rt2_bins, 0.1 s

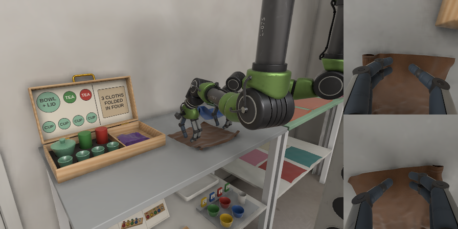R 462 -113 886, -3 0 -100, -100 -1 3, 33, tips 0 -26 145, 12 25 147, -12 25 147. L 457 110 886, -3 0 -100, 100 4 -3, 33, tips 0 26 145, 12 -25 147, -12 -25 147. Base. Camera -192 709 1290, 75 -58 -32, -61 -79 -1

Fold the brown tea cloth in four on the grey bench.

0 129 128 126 128 128 128 187 128 128 128 128 128 128 128 128 128 128 128 126 128 129 129 187 128 128 128 128 128 128 128 128 128 128 128 128
